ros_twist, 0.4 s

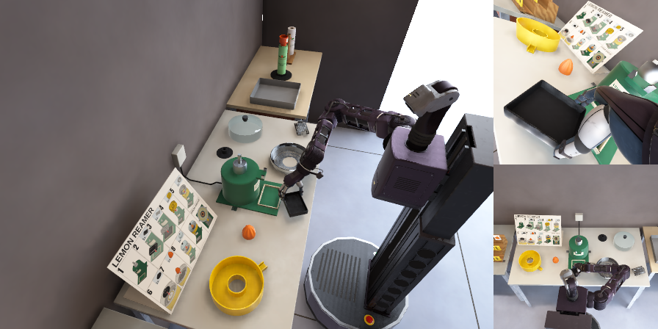R 407 21 811, -12 17 -98, 82 57 0, 74, tips 14 -3 104, 20 84 105, 5 84 105, -9 36 47, -18 35 43. Base. Camera 284 831 1823, 26 -65 -72, -93 -36 -2

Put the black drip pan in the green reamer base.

twist: {linear: {x: 0.121, y: -0.061, z: -0.001}, angular: {x: 0.02, y: 0.02, z: -0.68}}
gripper: {position: 0.060}
thumb: {thumb_x: -0.004, thumb_y: 0.000, thumb_z: -0.002}
index: {index_x: 0.000, index_y: 0.000, index_z: 0.000}
middle: {middle_x: 0.000, middle_y: 0.000, middle_z: 0.000}
ring: {ring_x: 0.000, ring_y: 0.000, ring_z: 0.000}
little: {little_x: -0.001, little_y: 0.003, little_z: 0.000}
cmd_vel: {linear: {x: 0.000, y: 0.000}, angular: {z: 0.000}}
